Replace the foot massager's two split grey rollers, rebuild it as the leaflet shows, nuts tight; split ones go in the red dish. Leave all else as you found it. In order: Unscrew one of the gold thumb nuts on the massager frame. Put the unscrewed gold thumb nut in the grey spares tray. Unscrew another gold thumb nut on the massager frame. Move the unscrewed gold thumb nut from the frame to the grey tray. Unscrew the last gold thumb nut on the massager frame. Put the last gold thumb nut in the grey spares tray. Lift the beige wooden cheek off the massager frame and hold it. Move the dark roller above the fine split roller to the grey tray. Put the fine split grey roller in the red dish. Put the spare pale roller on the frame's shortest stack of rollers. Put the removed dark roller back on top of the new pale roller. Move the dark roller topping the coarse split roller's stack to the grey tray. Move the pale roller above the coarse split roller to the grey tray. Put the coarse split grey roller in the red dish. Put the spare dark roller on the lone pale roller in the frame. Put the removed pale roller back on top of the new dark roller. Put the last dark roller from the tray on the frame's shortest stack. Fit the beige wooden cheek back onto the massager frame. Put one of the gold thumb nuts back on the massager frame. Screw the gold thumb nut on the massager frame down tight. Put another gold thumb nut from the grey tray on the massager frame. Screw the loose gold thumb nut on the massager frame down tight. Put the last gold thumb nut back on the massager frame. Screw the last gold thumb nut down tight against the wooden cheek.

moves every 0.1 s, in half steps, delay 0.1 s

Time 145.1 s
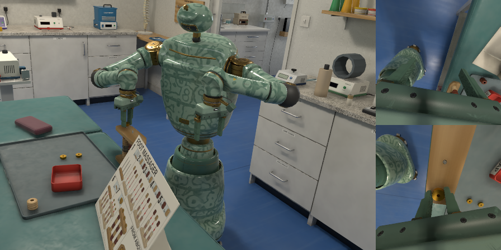C522 R448647604500600500443500418026e406612660 L528633552500600500417500445095e597591564

R466478499499548499500 L415510549
R450486501499572499500e477476522 L404512556
R439494502497588500500e476480529 L402512557
R434504502499598501500e478484534 L400512560
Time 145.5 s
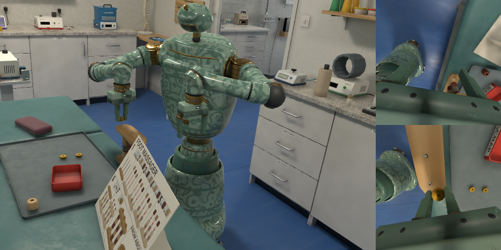C522 R439644604501600499414500448026e401607665 L509636562501600501417501445095e578591559

R434514505499602501500 L400510560
R435526506499602501500 L401512559
R437532507499604501500 L399512557
R440540510499604501500 L398512559
